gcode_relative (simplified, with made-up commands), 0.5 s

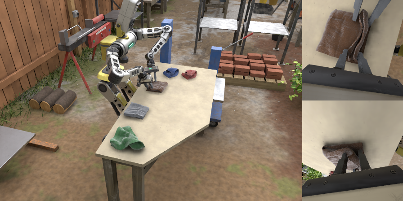R 315 -125 792, 29 39 -87, -95 4 -30, 30. L 312 -21 792, 30 -41 -86, -95 -9 -29, 30. Base. Camera 831 -1738 1803, -25 79 -56, 95 30 1

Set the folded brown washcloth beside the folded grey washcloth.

T1 G91 G1 X-18.6 Y0.0 Z2.2 A-0.1 B5.4 C1.2 S30.4
T2 G91 G1 X-19.3 Y-0.4 Z2.9 A-0.1 B5.1 C-1.2 S29.9
